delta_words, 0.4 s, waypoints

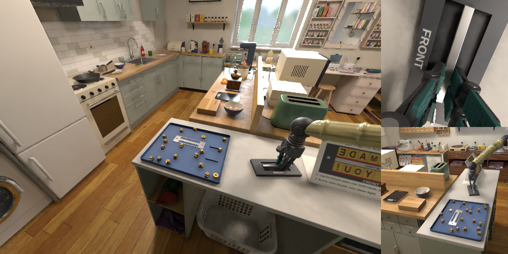R 469 594 497, 0 100 -1, 0 1 100, 12. Base. Camera 1507, 0 59 81, 100 0 0

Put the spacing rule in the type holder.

R right 0 tipaway 0 open 14 B500500500
